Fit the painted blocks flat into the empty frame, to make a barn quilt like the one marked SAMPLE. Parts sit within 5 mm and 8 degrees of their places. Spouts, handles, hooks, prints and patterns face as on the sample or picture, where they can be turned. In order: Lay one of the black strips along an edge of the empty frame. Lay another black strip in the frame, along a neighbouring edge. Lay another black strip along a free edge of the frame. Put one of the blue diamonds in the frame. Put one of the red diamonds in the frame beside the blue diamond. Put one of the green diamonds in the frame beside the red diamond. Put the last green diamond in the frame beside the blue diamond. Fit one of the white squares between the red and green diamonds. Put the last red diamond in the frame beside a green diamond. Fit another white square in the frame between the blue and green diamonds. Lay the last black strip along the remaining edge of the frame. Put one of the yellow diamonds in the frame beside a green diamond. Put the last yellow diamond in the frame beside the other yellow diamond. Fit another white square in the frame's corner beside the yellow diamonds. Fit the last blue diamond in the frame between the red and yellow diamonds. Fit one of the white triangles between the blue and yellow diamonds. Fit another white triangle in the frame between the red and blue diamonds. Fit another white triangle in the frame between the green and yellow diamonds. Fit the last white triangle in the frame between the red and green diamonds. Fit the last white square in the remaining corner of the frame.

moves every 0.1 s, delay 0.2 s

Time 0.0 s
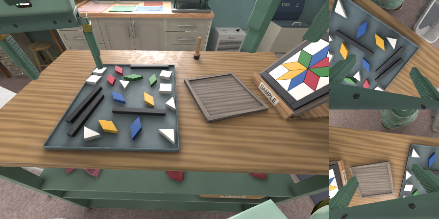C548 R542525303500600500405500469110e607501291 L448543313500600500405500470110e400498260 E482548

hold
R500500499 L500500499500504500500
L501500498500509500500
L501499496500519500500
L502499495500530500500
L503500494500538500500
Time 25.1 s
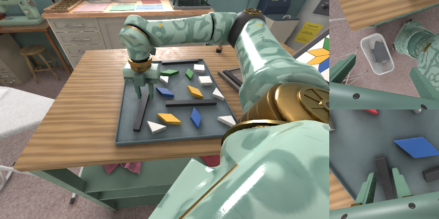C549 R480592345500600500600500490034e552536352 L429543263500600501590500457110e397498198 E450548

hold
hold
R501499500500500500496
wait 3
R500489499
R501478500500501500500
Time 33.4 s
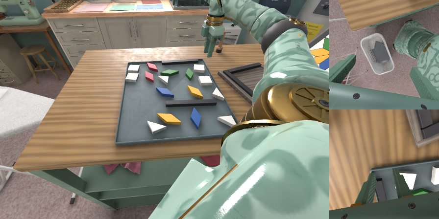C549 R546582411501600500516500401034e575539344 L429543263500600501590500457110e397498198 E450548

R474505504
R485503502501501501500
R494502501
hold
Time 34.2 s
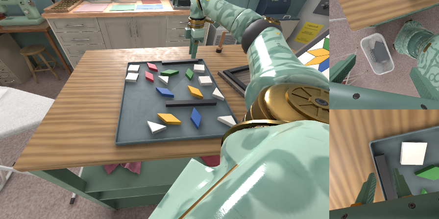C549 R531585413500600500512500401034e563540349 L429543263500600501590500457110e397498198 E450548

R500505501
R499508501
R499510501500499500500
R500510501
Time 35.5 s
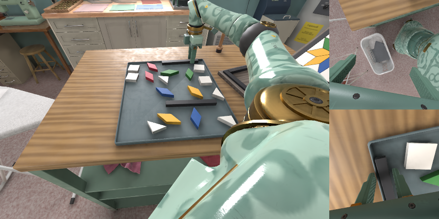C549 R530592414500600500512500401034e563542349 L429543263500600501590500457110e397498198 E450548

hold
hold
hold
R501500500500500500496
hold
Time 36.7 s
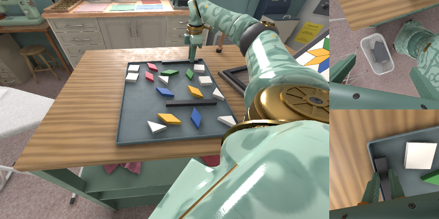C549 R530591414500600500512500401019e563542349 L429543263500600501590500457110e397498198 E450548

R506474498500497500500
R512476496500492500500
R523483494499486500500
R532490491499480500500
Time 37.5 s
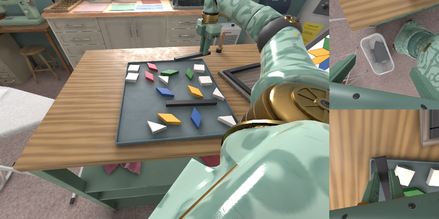C549 R545580410501600501543500410019e572538345 L429543263500600501590500457110e397498198 E450548

R541500488499475500500
R542499488500475501500
R541499488500475501500
R541499489499475500500e519504485
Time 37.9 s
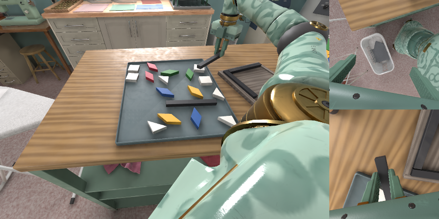C549 R562580406500600500572500431019e583539339 L429543263500600501590500457110e397498198 E450548

R541500489499474499500e517505486
R541500489500474500500e515503487
R541499488500475500500
R541499488500475500500
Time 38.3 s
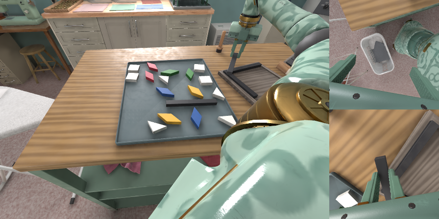C549 R579580401500600500592500462019e592541332 L429543262500600501590500457110e397498198 E450548

R541499489500474500500
R541501489499474500500
R541504489499475500500
R539506489500476500500
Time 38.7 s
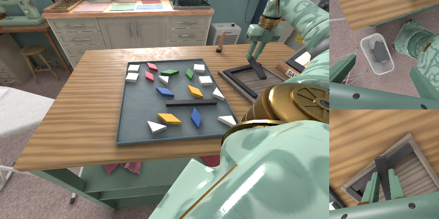C549 R597580397500600501600500497019e598540326 L429543262500600501590500457110e397498198 E450548

R533507491500479500500
R526508492500484500500
R516508495500490500500
R509506497500495500500
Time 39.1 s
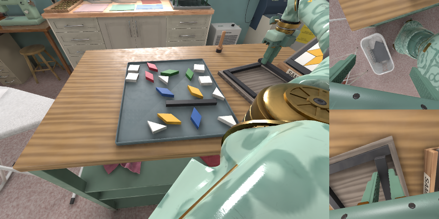C549 R611583393500600500596500529019e601539322 L429543262500600501590500457110e397498198 E450548

hold
R501500499500499499500
hold
R500499500500500500500
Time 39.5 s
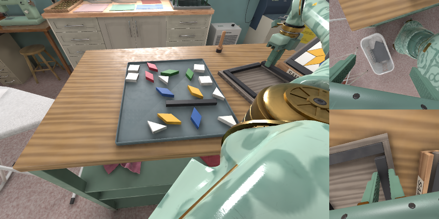C549 R615585392500600500593500536019e602539321 L429543262500600501590500457110e397498198 E450548

hold
hold
R500500499
R499501500
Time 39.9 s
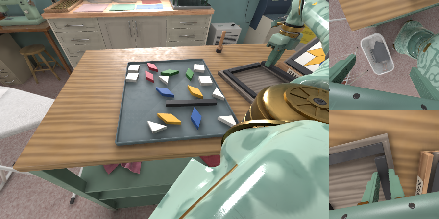C549 R615585392500600500593500536019e602539321 L429543262500600501590500457110e397498198 E450548

R498502500
R498503500
R499503500
R500503500
R500504500
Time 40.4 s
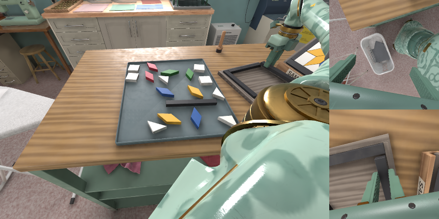C549 R614586392500600500593500536019e602539321 L429543262500600501590500457110e397498198 E450548

R500504499
R500504499
R500504499
R500504500
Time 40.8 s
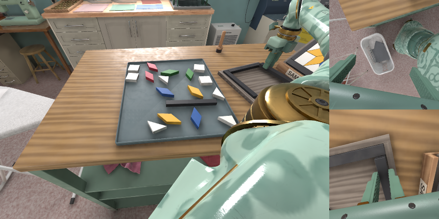C549 R614588392500600500593500536019e602540321 L429543262500600501590500457110e397498198 E450548

R501503500
R502501499
R502500499
R501500499
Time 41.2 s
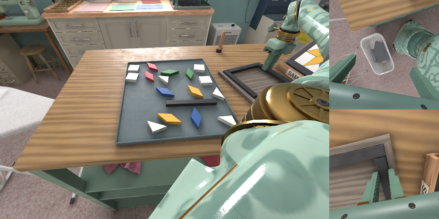C549 R614590392500600500593500536019e602540321 L429543262500600501590500457110e397498198 E450548

R501501500
R501502500
hold
hold
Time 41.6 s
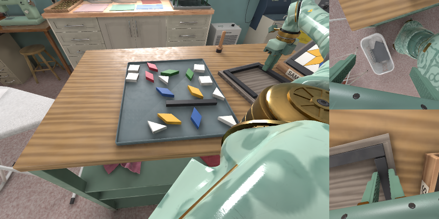C549 R615590392500600500593500536019e602540321 L429543262500600501590500457110e397498198 E450548

R501501499499500500510
R501501499499500499506
hold
R500499500500500500500
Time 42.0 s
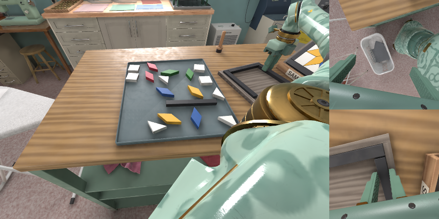C549 R615590392499600500593500536027e602540321 L429543262500600501590500457110e397498198 E450548

R500498500
R500491500
R499484499
R493481497e502496496
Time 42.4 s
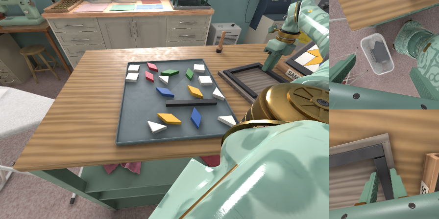C549 R615590392500600500593500536025e602540321 L429543262500600501590500457110e397498198 E450548

R485483495500499500522e504499494
R471487491500498500500e507501490
R459492487500498500500
R452496484500498500500
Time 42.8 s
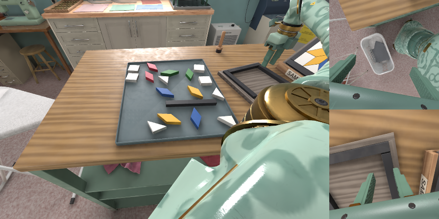C549 R612584391500600500593500537037e603539320 L429543263500600501590500457110e397498198 E450548

R449498482500497501500
R448500482500497501500e503508496
R447500483499497501500
R447500483499497501500
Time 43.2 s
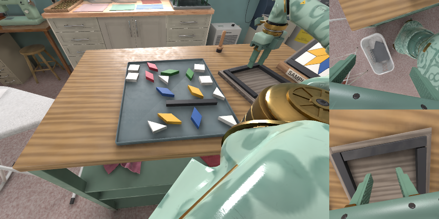C549 R591581384500600501591499541047e606539314 L429543262500600501590500457110e397498198 E450548

R447500482499497501500
R447500482500497501500
R447500483500497501500e491506514
R447500483500497501500e488507518
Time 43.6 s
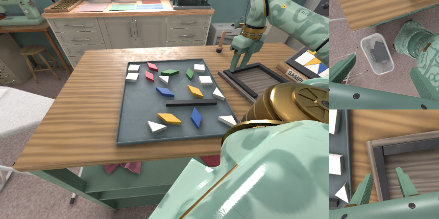C549 R569581377500600500590499544047e606542315 L429543262500600501590500457110e397498198 E450548

R447500483499497501500
R447500483499497501500
R447500482500497500500
R447499483500497500500
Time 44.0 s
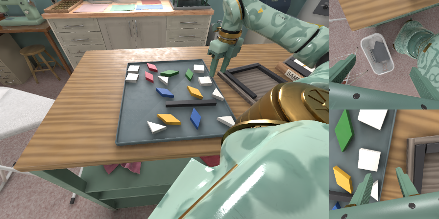C549 R548582370500600500588500548047e601544322 L429544263500600501590500457110e397499198 E450548

R448499482500497501500
R448500483500497501500
R448501483500497501500
R448503483499497501500
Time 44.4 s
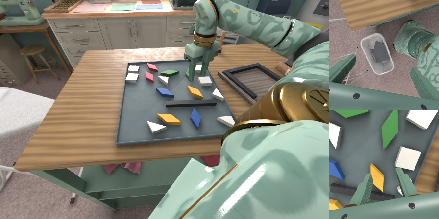C549 R526582363501600501586499552047e592542332 L429544263500600501590500457110e397499198 E450548

R449504483499497501500
R456506485500497501500
R466506489
R479505493
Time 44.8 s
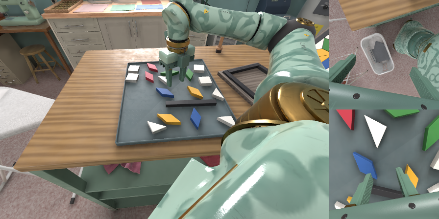C549 R505583356500600500583500555047e578539342 L429544263500600501590500457110e397499198 E450548

R489503496
R496502498500499500500
hold
hold
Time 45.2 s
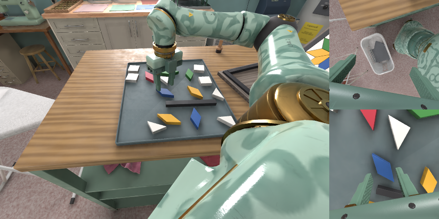C549 R498586353500600500583500556047e570538346 L429544263500600501590500457110e397499198 E450548

hold
R501503500
R501506499
R502509499
R501511499
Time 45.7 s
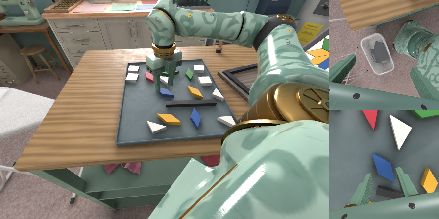C549 R497586353500600500582500557047e569538347 L429544263500600501590500457110e397499198 E450548

R501511499
R500510499
R500507500
R500505500
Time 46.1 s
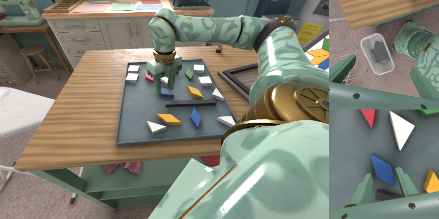C549 R498591353500600500582500557047e570539346 L429544263500600501590500457110e397499198 E450548

R501503500
hold
hold
R500499499500500500460
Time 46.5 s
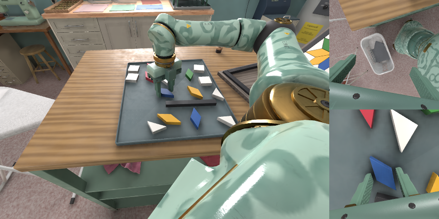C549 R498593353500600500582500557047e570540346 L429544263500600501590500457110e397499198 E450548

R500499499500500500460
R500499500500500500460
R500499500500500500490
R500499500500500500490
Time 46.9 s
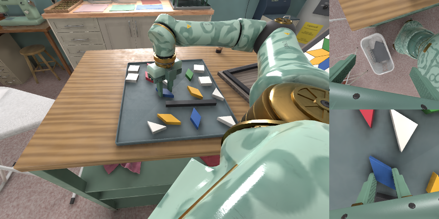C549 R498593353500600500582500557032e570540346 L429544263500600501590500457110e397499198 E450548

R500499499500500501490
hold
R500500500500500500500
R500500500
hold
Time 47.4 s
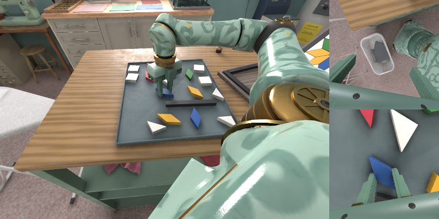C549 R498593353499600500582500557032e571540346 L429544263500600501590500457110e397499198 E450548

hold
hold
R501489500
R502478500
R507474501500501500500
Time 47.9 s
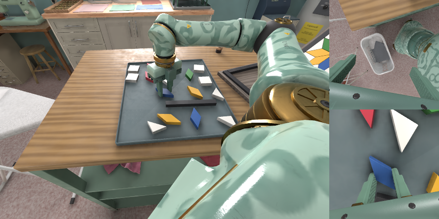C549 R498593353500600500582500557032e570540346 L429544263500600501590500457110e397499198 E450548

R516478504
R531484509500502500500
R544490513500503500500
R552495515499504500500
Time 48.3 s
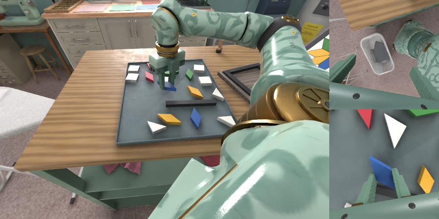C549 R501584354500600500583500556032e573538345 L429544263500600501590500457110e397499198 E450548

R555498516499504499500e538511473
R556500516500504499500e534513473
R556500516500504499500e531512472
R557500516500504499500e528509471
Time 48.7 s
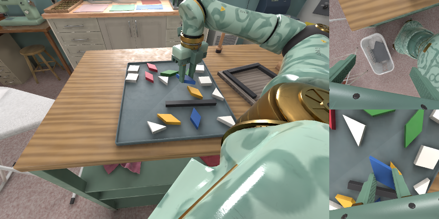C549 R518581359499600500585501552032e588541335 L429544263500600501590500457110e397499198 E450548

R557500516500505499500
R557500516500505499500
R556500517500504499500
R557501517501504499500
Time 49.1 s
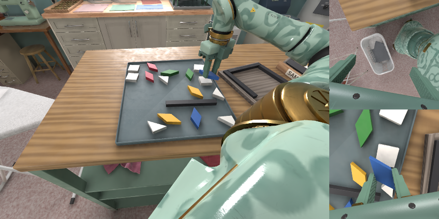C549 R544581367499600500589501546032e600544324 L429543263500600501590500457110e397498198 E450548

R557501517501504499500e512499481
R557504516501504499500e509500485
R554507516500504499500e506500489
R547509514500503499500e503498495
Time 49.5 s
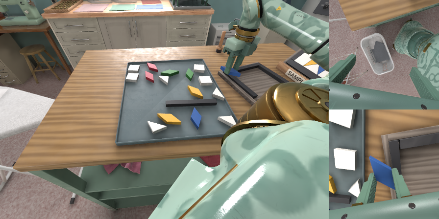C549 R567581374499600500591501541032e606543315 L429543263500600501590500457110e397498198 E450548

R537509511500503499500e502499496
R523507507e501502497
R512505504e500502499
R504502502
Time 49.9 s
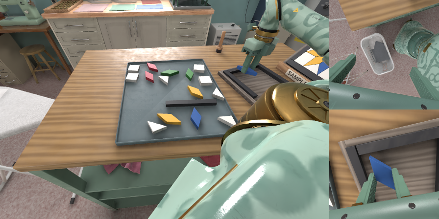C549 R586585379499600499593501537032e608543311 L429543263500600501590500457110e397498198 E450548

hold
R501500500
hold
hold
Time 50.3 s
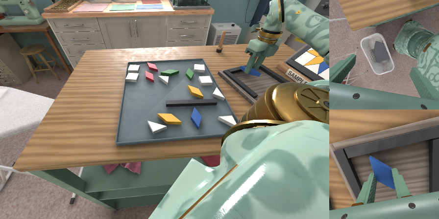C549 R589586380500600500593500536032e608543311 L429543262500600501590500457110e397498198 E450548

R500501499
R500503499
R500504499
R500504499
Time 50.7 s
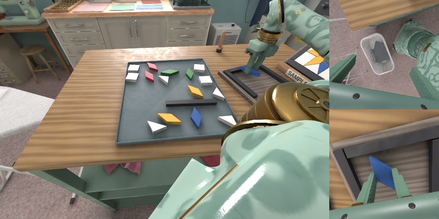C549 R590586381500600500593500536032e608543311 L429543262500600501590500457110e397498198 E450548

R501504499
R501504499
R500504500
R500504500
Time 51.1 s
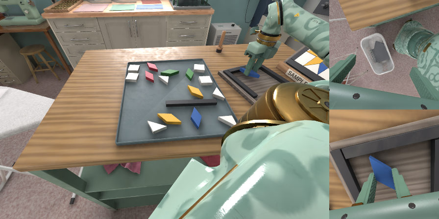C549 R590588380500600500593500536032e608544311 L429543262500600501590500457110e397498198 E450548

R500505500
R500505499
R500503500
R500502500
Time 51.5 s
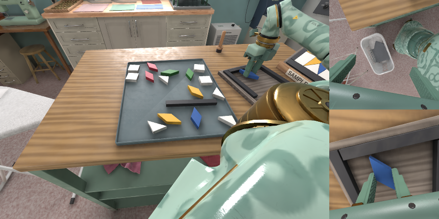C549 R590590380500600500593500536032e608545311 L429543262500600501590500457110e397498198 E450548

R500502500
hold
hold
hold
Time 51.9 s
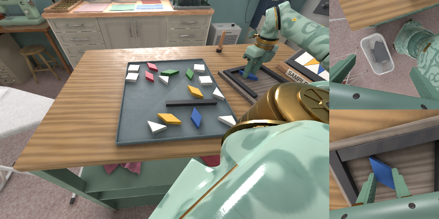C549 R590591380500600500593500536032e608545311 L429543262500600501590500457110e397498198 E450548

R500502499500500500510
R500502499500500500505
R500501500
hold
R500493500
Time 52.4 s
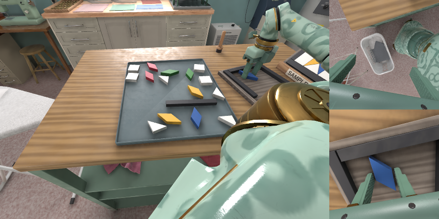C549 R590592380500600500593500536037e608546310 L429543262500600501590500457110e397498198 E450548

R500484499
R496479499500501500500
R489478500
R476482501500502500510e495499509
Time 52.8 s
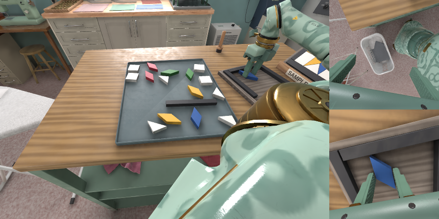C549 R590590380500600500593500536037e608544311 L429543262500600501590500457110e397498198 E450548

R460488501500502500500
R448493501500503500500
R443497500500504500500
R441499500500504500500
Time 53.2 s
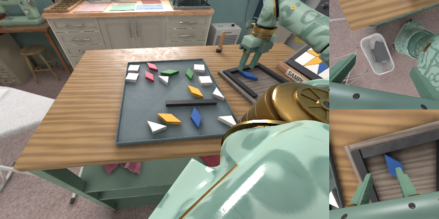C549 R580582381500600500594500534047e606543314 L429543263500600501590500457110e397498198 E450548

R441500500500503501500
R441500500500503501500
R441499500500504500500
R441499500500504500500
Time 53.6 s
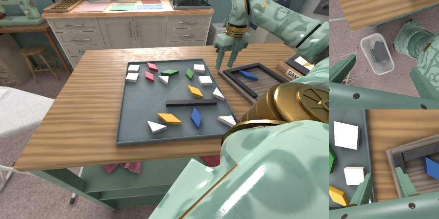C549 R556581381500600500596500529047e599542324 L429543262500600501590500457110e397498198 E450548

R441500500500504501500
R441500500500504501500
R442499501501504501500
R442499501501504500500e461491524
